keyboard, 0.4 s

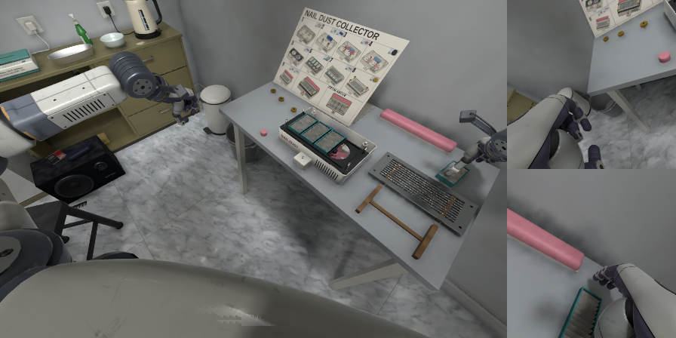R 631 476 362, 0 100 6, 83 -3 56, 96, tips 15 -16 121, 21 109 122, 4 110 123, -12 110 120, -27 104 102. L -207 422 503, 0 100 0, -37 0 -93, 11, tips 17 -29 106, 18 -66 108, 7 -43 74, -10 -40 66, -21 -40 59. Base. Head 14 54. Camera 525, 0 81 58, 100 0 0

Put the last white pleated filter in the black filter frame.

R> d1 f24 s1 j1 little 0 -1 1
